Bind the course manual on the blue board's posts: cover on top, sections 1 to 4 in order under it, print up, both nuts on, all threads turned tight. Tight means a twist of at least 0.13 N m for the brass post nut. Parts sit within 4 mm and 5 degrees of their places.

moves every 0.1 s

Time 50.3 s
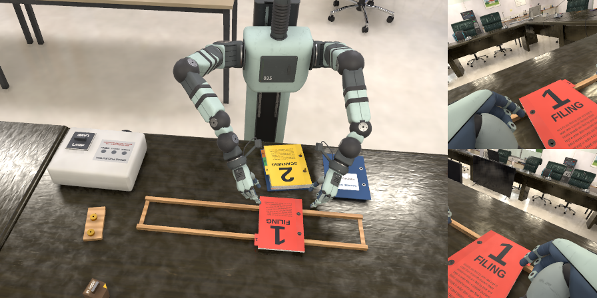C544 R523762465555584498496500400036t513506604i513572605m505537562r492534555e462697550 L568763463445584504506499600036t512494604i512427605m505463562r492466555e599687548

R500498502 B532506488
B523504491
B514502495
hold
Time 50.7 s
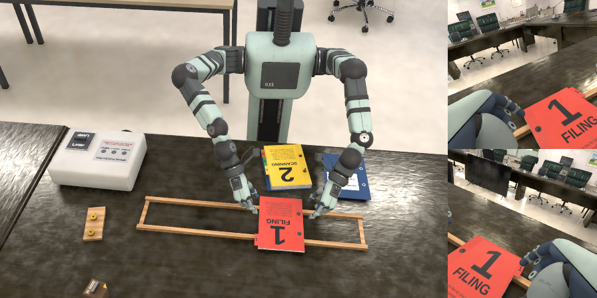C544 R521762457554584497494500400036t513506604i513572605m505537562r492534555e462697542 L565763453446584505509499600036t512494604i512427605m505463562r492466555e598687536

hold
hold
hold
hold
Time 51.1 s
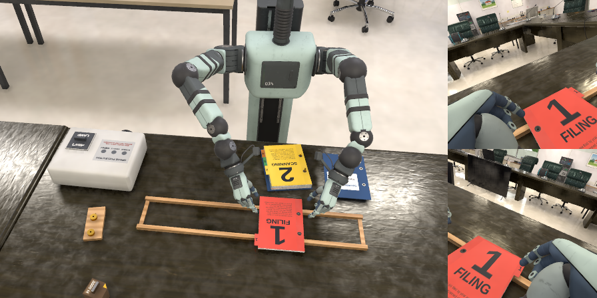C544 R521762457554584497494500400036t513506604i513572605m505537562r492534555e462697542 L565763454446584505509499600036t512494604i512427605m505463562r492466555e598687536

hold
hold
hold
R501508500 L500508501
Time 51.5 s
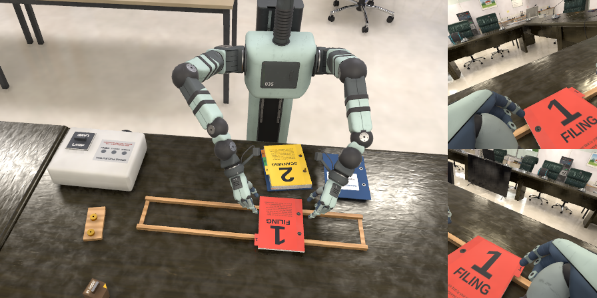C544 R521762457555584497494500400036t513506604i513572605m505537562r492534555e462697542 L565763454446584505509499600036t512494604i512427605m505463562r492466555e599687536

R501519499500501501500 L501519499
R501529498 L501529498500499499500
R502532497500501501500 L501532498499499499500
R502531499 L499530500
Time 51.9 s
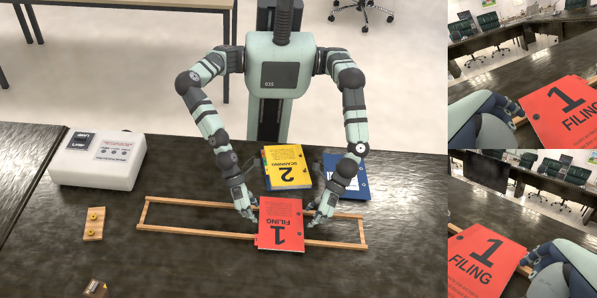C544 R521775456553585497493500400036t513506604i513572605m505537562r492534555e464703539 L566776453446584504508500600036t512494604i512427605m505463562r492466555e598694532

R503526500 L499525501499500499500
R503519500 L498519501
R503514501 L498514501
R502507501 L499508502
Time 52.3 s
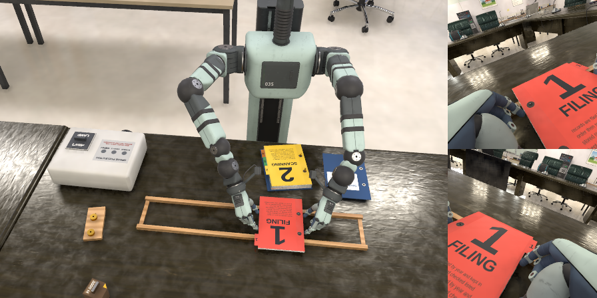C544 R522783456553585496493500400036t513506604i513573605m505537562r492534555e466709537 L565784453447585504508500600036t512494604i512427605m505463562r492466555e598701530

R500502501
R500499501
hold
R502499501 L499499501
R507499501500501501500 L493499501
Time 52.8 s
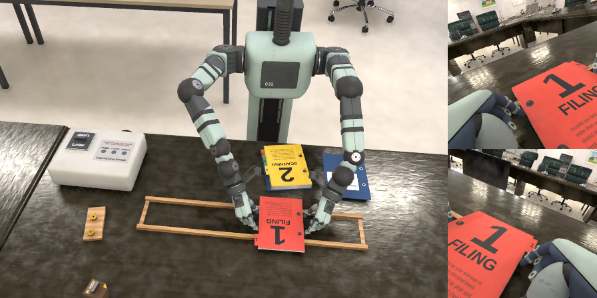C544 R522783456553585496493500400036t512506604i513573605m505537562r492534555e466709537 L565784453447585504508500600036t512494604i512427605m505463562r492466555e598701530

R513500500 L488499502
R513499501 L488499503500500501500
Rt503503500i502498500 Lt503498501i502502501
hold
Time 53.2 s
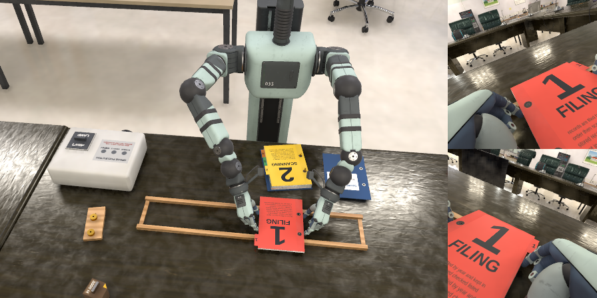C544 R523783455551586495490500400036t509506604i510573605m505537562r492534555e468709536 L564784453448585503506500600036t508494604i510427605m505463562r492466555e596701531

R510497501 L491498503m500500499r500500499
R510489501m500500499r500500499 L491489503
R509477502t504502501 L491478503
R508464505 L490465507m500500499
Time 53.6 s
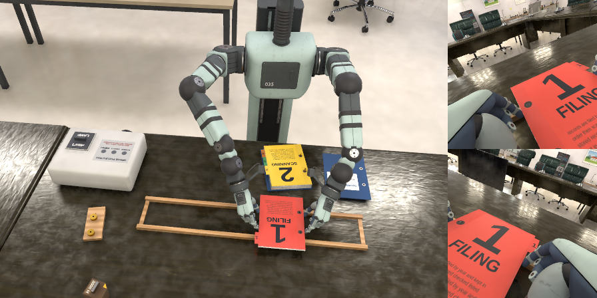C544 R524778455551586495490500400036t508507604i510574604m505537561r492534554e468706537 L563778452448585503506500600035t508493604i510427605m505463562r492466555e596697531

R507456511 L489458512
R503459522e485478514 L485460523
R499468532 L481469534
R495481539500497499500 L478481542
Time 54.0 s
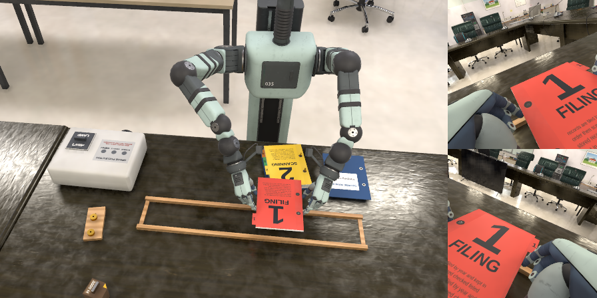C544 R521764464552586495490500401035t508507604i510574604m505537561r492534554e460696543 L560764462448585502505501600035t507493604i510426605m505463561r492466555e593682539

R495490542 L478492544501501501500
R498496535 L481498538e482485516
R501497526500497499500 L484499528
R505498514 L488500516
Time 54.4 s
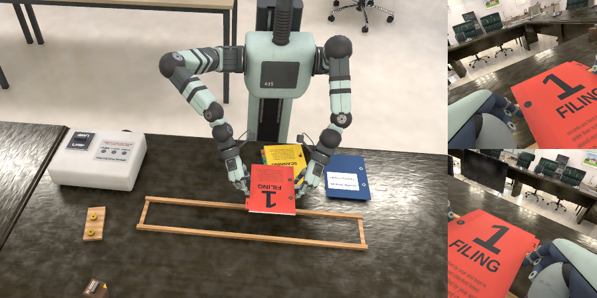C544 R516763477551586496491500400035t508507604i510574604m505537561r492534554e451693552 L555763474448586502504500600035t507493604i510426605m505463561r492466555e587673546

hold
R509497502
hold
B499500500
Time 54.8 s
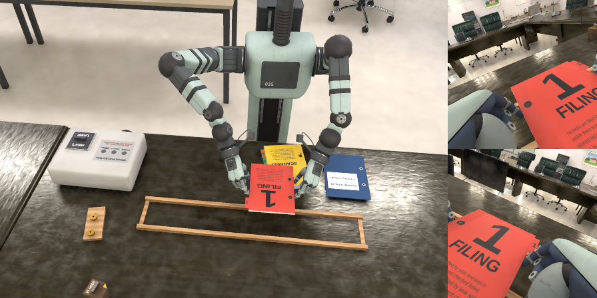C544 R516763477551586496491501400035t508507604i510574604m505537561r492534554e450693552 L555763475448585503504500600035t507493604i510426605m505463561r492466555e586673547

B492500504
B478500510
B463500517
B451500522
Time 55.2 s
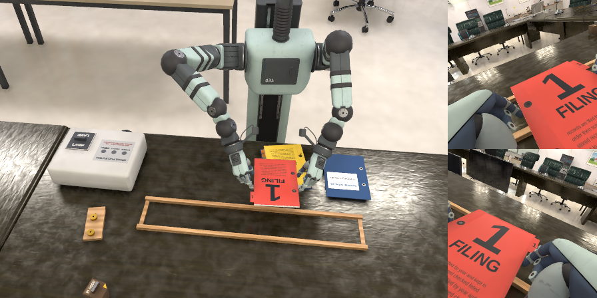C544 R521763487552586498494501400035t508507604i510574604m505537561r492534554e452693558 L561763486448586501501499600035t507493604i510426605m505463561r492466555e588673557

B444500526
L492498504 B442500527
B444500526
B451500523
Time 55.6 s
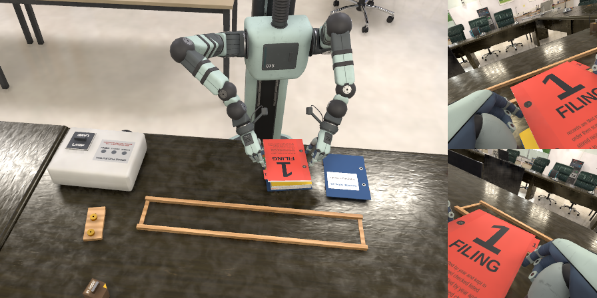C544 R532762510552586502502501400035t508507604i510574604m505537561r492534554e457693575 L571763512448585496493500600035t507493604i510426605m505463561r492466555e594673584

B463500517
B477501511
hold
hold
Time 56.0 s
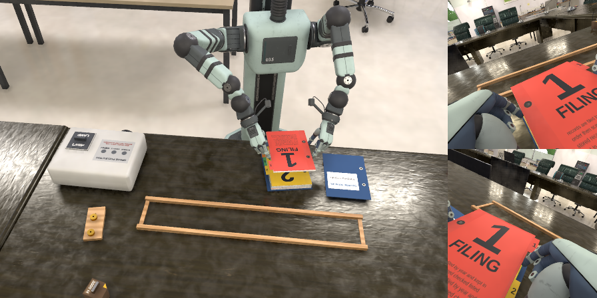C544 R535762518551586503505501400035t508507604i510574604m505537561r492534554e460693582 L575763521448585495490500600035t507493604i510426605m505463561r492466555e595673596

hold
hold
hold
hold
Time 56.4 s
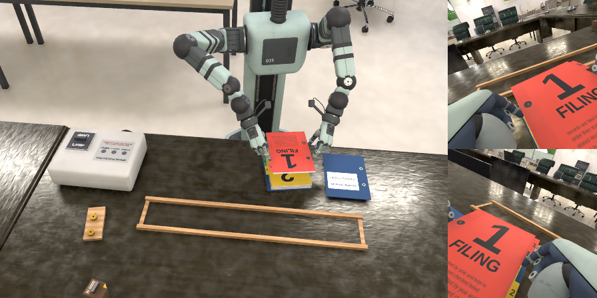C544 R535762518551586503505501400035t508507604i510574604m505537561r492534554e459693582 L575763521448585495490500600035t507493604i510426605m505463561r492466555e595673596

hold
hold
R508507503 L491509503
R508515505500497499500 L491517505
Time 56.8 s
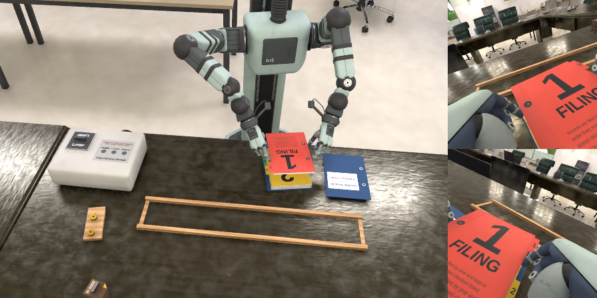C544 R535765518551586503505501400035t508507604i510574604m505537561r492534554e459694582 L575765521448586495490500600035t507493604i510426605m505463561r492466555e595674596

R508520505 L491522505501502502500e505514488
R509521504501497499500 L491522504501501502500e510514488
R509518504 L491519504501501502500e508514490
R509512505 L491514504
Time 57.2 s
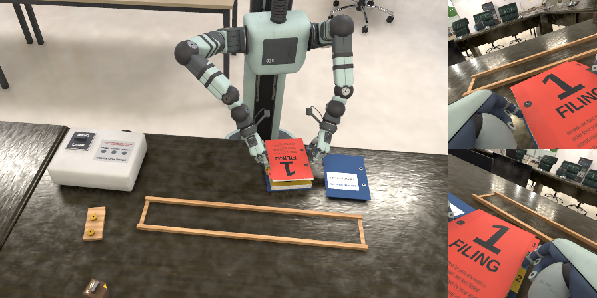C544 R535774518551586505506502400035t508508604i510574604m505537561r492534554e460698580 L574774522448585496489498599035t507493604i510426605m505463561r492466555e598678592

R509505505500497498500 L491506504
hold
hold
L491499502
R509498503
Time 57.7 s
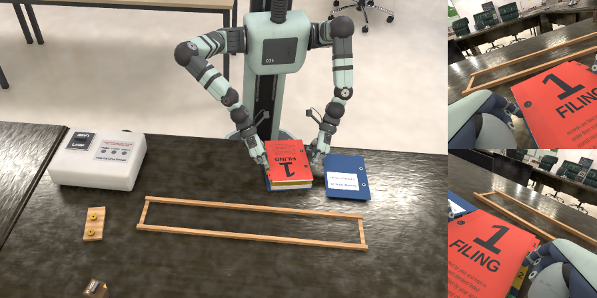C544 R535775518551586505506502400035t508508604i510574604m505537561r492534554e460699579 L574775522448585496489498599035t507493604i510426605m505463561r492466555e599679591

L491500502
R508499503500498499500 L490501502501502502500
R509500503 L490502502
R509502503 L491502502
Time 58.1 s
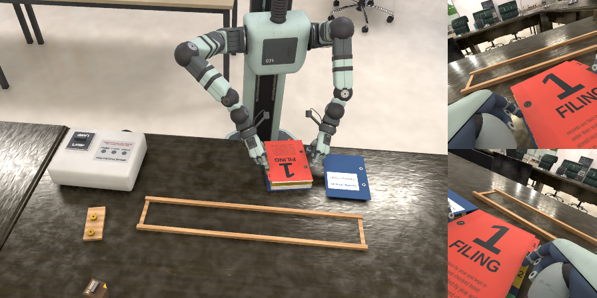C544 R535776518551586505506503400035t507508604i510574604m505537561r492534554e460699579 L574777522448585497489497599035t507493604i510426605m505463561r492466555e599680591

R509502503 L491503502
R509502503 L491503502
L491502502
R509499503
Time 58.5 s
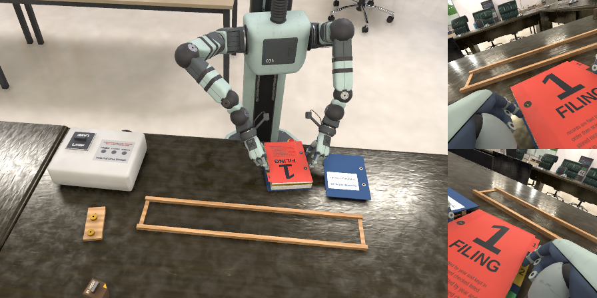C544 R535777518551586505506503400035t508508604i510574604m505537561r492534554e460700579 L574778522448585497489497599035t507493604i510426605m505463561r492466555e599681590

L491500502
R510499503500497499500 L492500502
R510499504 L492500503
L491500503
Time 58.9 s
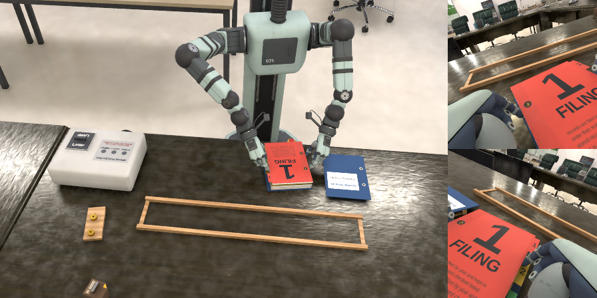C544 R535778518551586506506503400035t508508604i510574604m505537561r492534554e461700579 L575779522448585497489497599035t507493604i510426605m505463561r492466555e599681590

R508498504 L490499503
R507498504 L489499502
R508499503 L490500502
L491501502
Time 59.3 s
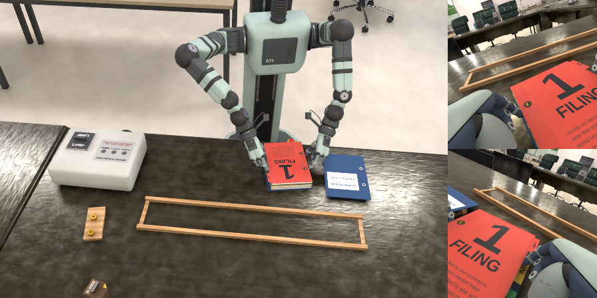C544 R535778518551586506506503400035t508508604i510574604m505537561r492534554e461701579 L574779522448585497489497599035t507492604i510426605m505463561r492466555e599682590

R509500503
L491500502
R509499503
hold
hold
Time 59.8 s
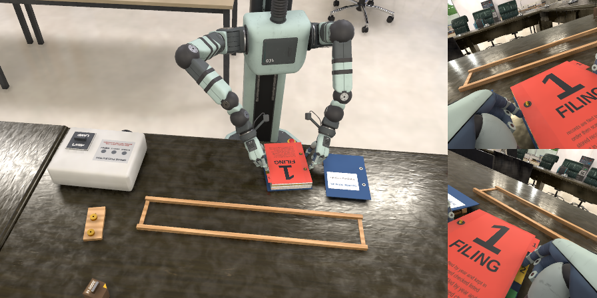C544 R535779518551586506506503400035t508508604i510574604m505537561r492534554e461701578 L574779522448585497489497599035t507492604i510426605m505463561r492466555e599682589

R500497503 L500498502i503503500r500500499
R492495502t505500500 L508496502t506500500
R490489501t504498500i502499501m500500501r500500501 L510490502t505502500i502500500m500500501r500500501
R493482501t501496500i500502500 L509482501t502503500i500498500
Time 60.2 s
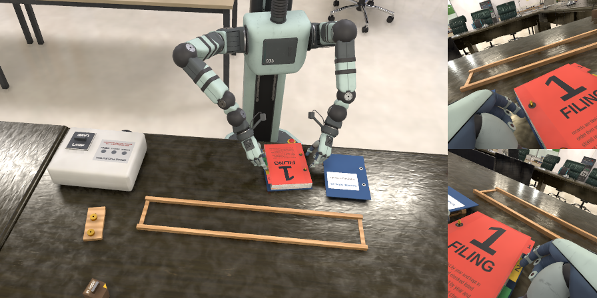C544 R532777518552585507508503400034t512508604i513571605m505537561r492534554e458700580 L577778522447585498490497599034t512493604i513428605m505463561r492466554e601681590

R496475501i500503500 L506474501
R501471501500500500500t500499500i501500500 L508470500500501500500t501500500i500501500m500500501
R514471499500502500500t500501500i500499500 L520471496500502500500t500499500i500501500
R529476497500503500500 L534476492499503500500
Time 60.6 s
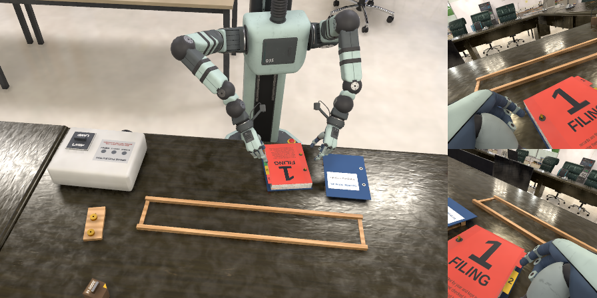C544 R533766518552585506507503400037t512505604i513573605m505537562r492534555e458694583 L581766522447585498492497600036t513494605i512427605m505463562r492466555e604675594

R543486495499503500500e532492484 L545487488499505501500
R550494495499503500500e539497480 L550496485499505501500
R552498495499504500500e544499480 L551501484500505500500
R552498496499504499500 L550500485499505500500
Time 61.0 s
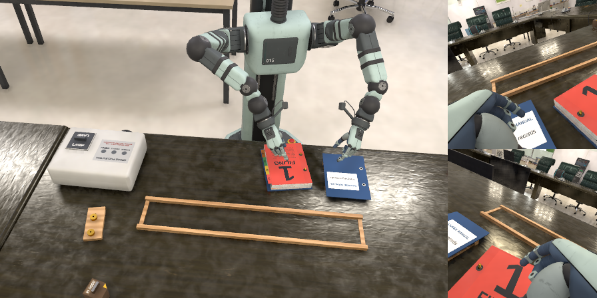C544 R553762516553585503502502400036t512506604i512573605m505537562r492534555e474691576 L601763516446584501499498600036t513494605i512427605m505463562r492466555e619679593

R552498497499504499500 L550500486499506501500
R551498496499504499500 L549500486499506501500
R549498496499504500500 L548500486499505500500
R545498496498504500500 L544500486499504500500
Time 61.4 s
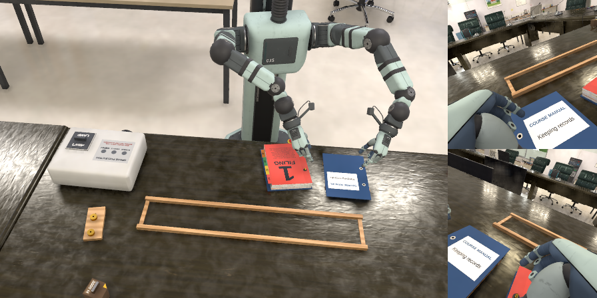C544 R576762514554584499497501400036t512506604i512573605m505537562r492534555e495692572 L623764510446584505508499600036t513494605i512427605m505463562r492466555e635694591

R535498498498503499500 L534500490499503500500
R524499499499502499500 L524499494499502500500
R511498500 L511497498
hold
